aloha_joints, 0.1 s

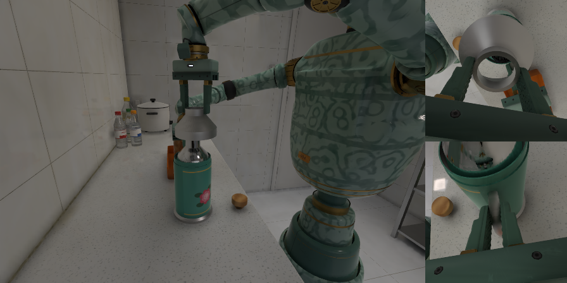R joints 76 39 -85 82 -76 60 98, 527 -82 160, 0 75 -66, 100 0 0, 14. L joints 119 5 -108 69 149 -102 144, 518 10 331, 0 1 -100, 80 -60 -1, 55. Torso joints 361. Base. Camera 585 541 412, -20 -93 -31, -98 21 2
[2.079, 0.087, -1.893, 1.210, 2.603, -1.786, 2.516, 0.50, 1.326, 0.676, -1.491, 1.433, -1.331, 1.039, 1.716, 0.12, 0.361, 0.000, 0.000, 0.000]

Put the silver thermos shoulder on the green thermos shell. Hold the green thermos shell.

[2.018, 0.064, -1.902, 1.186, 2.528, -1.728, 2.493, 0.41, 1.326, 0.675, -1.491, 1.430, -1.331, 1.040, 1.716, 0.00, 0.361, 0.000, 0.000, 0.000]
